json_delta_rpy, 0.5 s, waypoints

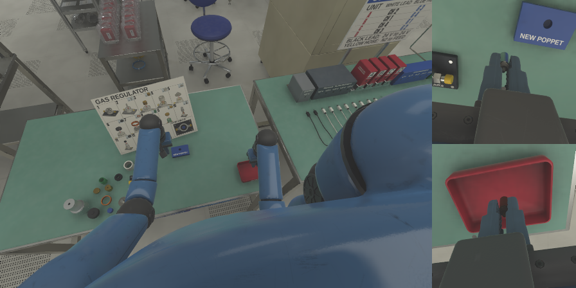R 342 -329 71, 0 1 -100, -17 -99 -1, 11. L 553 41 95, 0 0 -100, -17 -99 0, 11. Base. Camera 91 -25 882, 45 -19 -87, -39 -92 0

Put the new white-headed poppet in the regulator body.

{"right": {"position": {"x": 0.2, "y": -0.1, "z": 0.0}, "rotation": {"roll": 0.0, "pitch": -0.1, "yaw": 0.0}, "grip": 0.00}, "left": {"position": {"x": -44.0, "y": 102.3, "z": 4.2}, "rotation": {"roll": 0.3, "pitch": 0.3, "yaw": 0.0}, "grip": 0.00}, "base": {"forward": 0.0, "left": -0.1, "turn_left": 0.0}}
